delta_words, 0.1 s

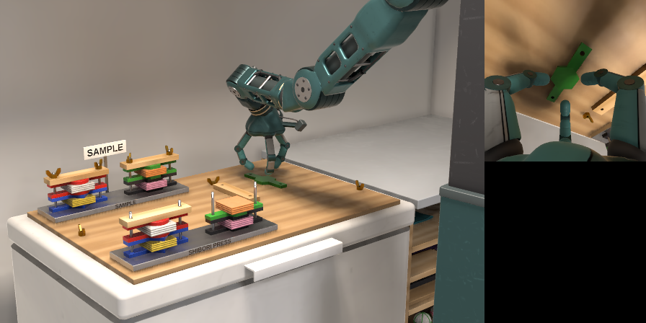R 52 573 1934, 0 100 0, -75 0 -66, 55, tips 0 -36 141, 31 18 142, -31 18 142. Base. Camera 618, 0 27 96, 100 1 0

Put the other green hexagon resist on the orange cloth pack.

R down 2 close 1t500500500i500500500m500500500 B500500500
